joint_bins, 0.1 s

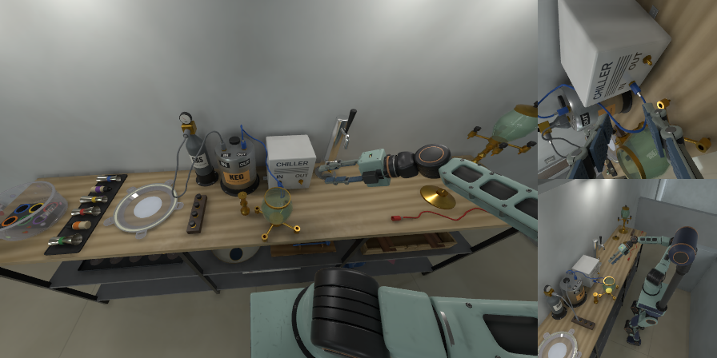R joints 109 71 90 121 -26 47 23, 434 -122 223, 49 64 -60, -34 -49 -80, 45. Torso joints 400. Base. Head -5 47. Camera -1 128 686, 68 -6 -73, -9 -100 0

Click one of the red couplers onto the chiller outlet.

129 133 129 122 124 139 112 82 128 128 128 128 128 128
